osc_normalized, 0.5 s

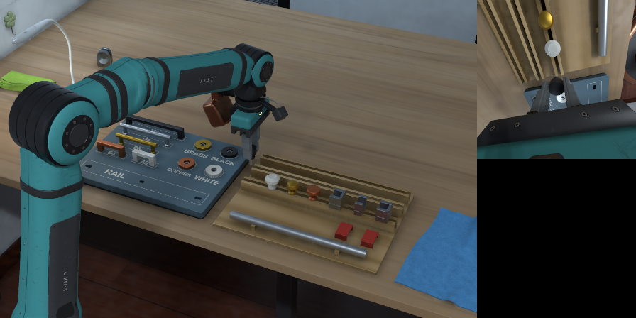R 670 -242 870, 0 0 -100, -99 17 0, 26. Camera -801 -661 1935, 78 24 -58, 28 -96 -2

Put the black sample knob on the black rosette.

[0.518, 0.417, -0.011, 0.000, 0.000, 0.000, 1.00]
